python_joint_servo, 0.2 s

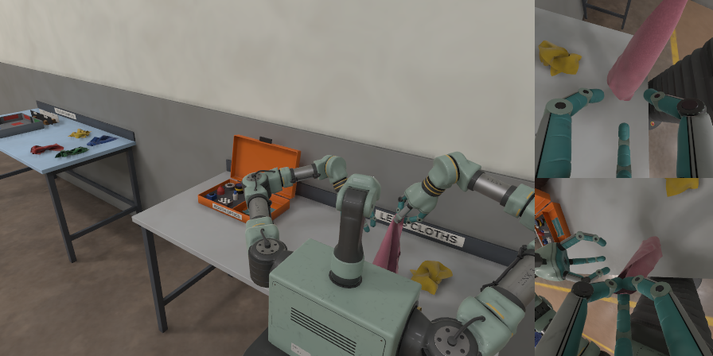R joints 117 26 -88 101 -87 84 5, 459 18 375, 10 46 -88, -65 -64 -40, 0, tips 0 -9 144, 6 2 144, -7 4 144. L joints 95 48 -82 95 -78 91 -121, 484 134 281, -14 -65 -74, -73 -44 53, 64, tips 0 40 146, 35 -20 146, -34 -20 146. Torso joints 369. Base. Camera -547 -220 966, 72 54 -43, 60 -80 1
right.servo_j([2.048, 0.458, -1.535, 1.761, -1.522, 1.466, 0.091])
right.gripper.move(0.000)
right.move_thumb(0.000, -0.009, 0.144)
right.move_index(0.006, 0.002, 0.144)
right.move_middle(-0.007, 0.004, 0.144)
left.servo_j([1.665, 0.836, -1.435, 1.650, -1.369, 1.596, -2.109])
left.gripper.move(0.064)
left.move_thumb(0.000, 0.040, 0.146)
left.move_index(0.035, -0.020, 0.146)
left.move_middle(-0.034, -0.020, 0.146)
torso.move(0.369)
base.move(0.000, 0.000, 0.000)

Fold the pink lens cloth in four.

right.move_thumb(0.000, 0.002, 0.138)
right.move_index(-0.008, -0.005, 0.134)
right.move_middle(0.008, -0.005, 0.134)
left.servo_j([1.666, 0.835, -1.435, 1.649, -1.368, 1.597, -2.110])
left.move_index(0.034, -0.020, 0.146)
left.move_middle(-0.035, -0.020, 0.146)
